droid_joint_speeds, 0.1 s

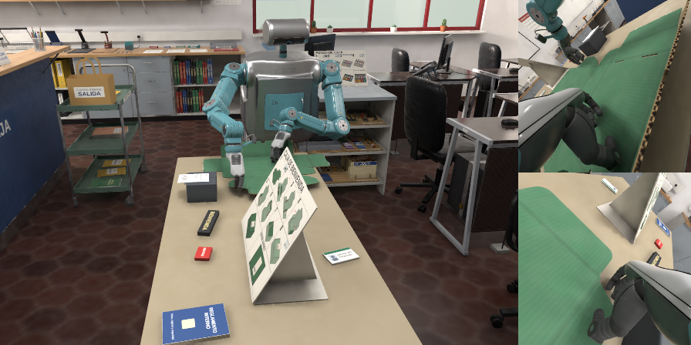R joints 75 26 -52 48 49 -71 17, 676 -303 21, -26 2 -97, 96 -6 -26, 26, tips 16 17 107, 17 72 107, 6 44 74. L joints 45 6 -71 112 10 -89 45, 387 -87 -1, -1 0 -100, -84 55 0, 28, tips 16 -17 106, 16 -77 107, 6 -43 74. Torso joints 230. Base. Camera 2173 -489 715, -91 16 -39, 18 98 0

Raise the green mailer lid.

[0.00, 0.00, 0.00, 0.00, 0.00, 0.00, 0.00, 0.71, 0.000, 0.000, 0.000, 0.000, 0.000, 0.000, 0.000, 0.000, 0.000, 0.00, 0.00, 0.00, 0.00, 0.00, 0.00, 0.00, 0.64, 0.000, 0.000, 0.000, 0.000, 0.000, 0.000, 0.000, 0.000, 0.000, 0.000, 0.000, 0.000, 0.00]
